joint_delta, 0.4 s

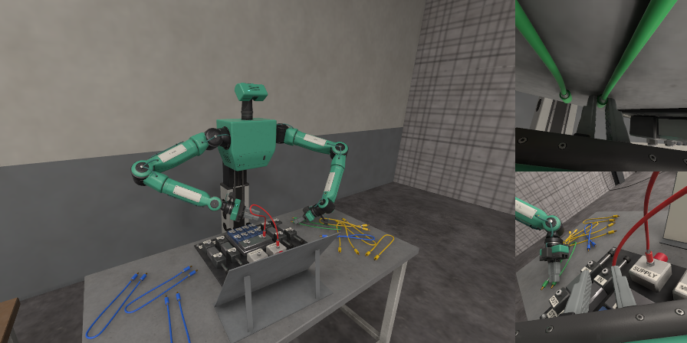R joints 22 73 -62 124 -150 -4 -144, 464 -197 165, 55 79 -29, 76 -61 -23, 28. L joints 78 32 -127 88 -40 60 -123, 411 126 17, -65 -42 -63, 54 -84 0, 13. Torso joints 789. Base. Camera 1347 -788 706, -79 53 -29, 56 83 1

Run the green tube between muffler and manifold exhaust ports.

R499500500500500500500500 L520514504520499511512487 B500500500
